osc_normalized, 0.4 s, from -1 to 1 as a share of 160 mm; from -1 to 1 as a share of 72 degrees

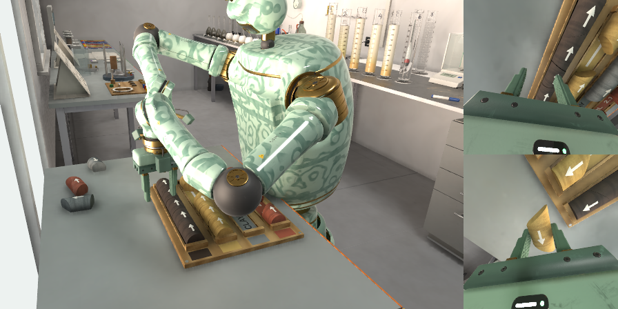R 408 -113 75, 1 0 -100, 38 93 0, 41. L 467 105 77, 0 -1 -100, -99 -13 0, 56. Base. Camera 633 920 526, -37 -84 -39, -92 39 2

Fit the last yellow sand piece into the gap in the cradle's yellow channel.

[-0.127, 0.439, 0.040, 0.003, 0.000, -0.425, 0.40, 0.741, -0.214, 0.021, -0.059, -0.043, 0.496, -0.01, 0.000, 0.000, 0.000]
